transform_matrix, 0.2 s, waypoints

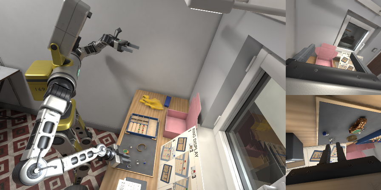R 373 -344 62, 76 6 -65, -7 100 0, 18. L 448 148 530, 85 -52 -7, -51 -85 13, 110. Base. Camera 253 -822 903, 24 77 -60, 97 -21 12
right matrix: -0.646 -0.073 0.760 0.373 -0.044 0.997 0.058 -0.344 -0.762 0.004 -0.647 0.062; gripper: 0.018
left matrix: 0.129 -0.512 0.849 0.448 0.079 -0.848 -0.524 0.148 0.988 0.135 -0.069 0.530; gripper: 0.110
base: 0.000 0.000 0.000

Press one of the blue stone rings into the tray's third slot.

right matrix: -0.647 -0.108 0.755 0.365 -0.073 0.994 0.079 -0.362 -0.759 -0.003 -0.651 0.057
left matrix: 0.130 -0.512 0.849 0.448 0.079 -0.849 -0.523 0.148 0.988 0.135 -0.070 0.530
